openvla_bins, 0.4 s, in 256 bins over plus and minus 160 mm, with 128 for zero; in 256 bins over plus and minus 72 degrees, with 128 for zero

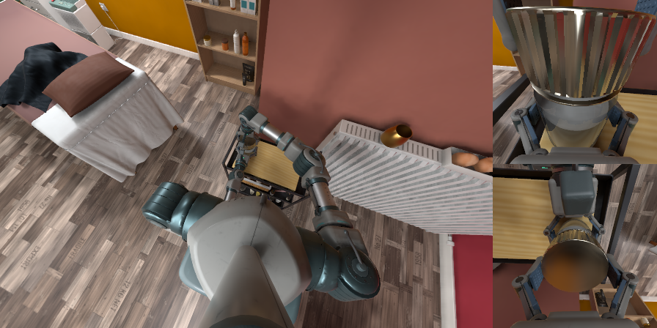R 9 -130 911, 0 36 93, -96 -27 10, 91. L 13 -112 990, 30 -81 50, 95 28 -11, 92. Base. Camera 1748, 0 -36 -93

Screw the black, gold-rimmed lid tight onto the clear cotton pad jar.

128 129 129 129 157 202 199 128 128 128 128 128 128 210 128 128 128
